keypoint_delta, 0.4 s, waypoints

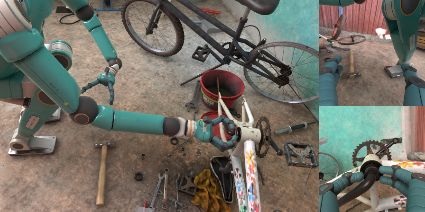R 312 662 533, 99 -1 -10, -10 15 -98, 29, tips 0 -24 128, 12 22 130, -12 23 131. L -247 809 849, -26 13 -96, -96 -13 24, 126, tips 0 75 145, 12 -74 147, -12 -74 147. Camera 1002, 4 71 70, 100 -6 0

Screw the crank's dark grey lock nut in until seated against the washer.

R499500500499463482503539519t500498500i500503500m500502500 L501500499500499500500499501
